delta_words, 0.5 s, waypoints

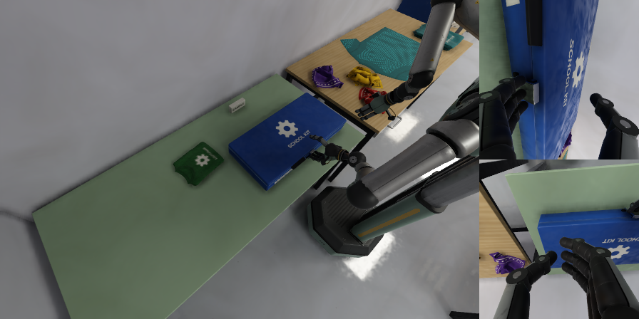R 658 812 791, -27 91 32, -75 0 -66, 5, tips 0 -12 145, 23 10 146, 0 10 146, -23 10 147. L 424 942 667, -58 49 65, -31 -87 37, 101, tips 0 59 145, 23 -58 146, 0 -59 146, -23 -58 147. Base. Camera 1053, 2 85 52, 100 -3 0

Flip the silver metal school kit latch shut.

R up 1 tipaway 0 open 10t500494499i500506500m500506500r500507499 L right 4 up 2 near 4 tipaway 1 open 2t500504500i500498501m500501502r500496500 B500500500
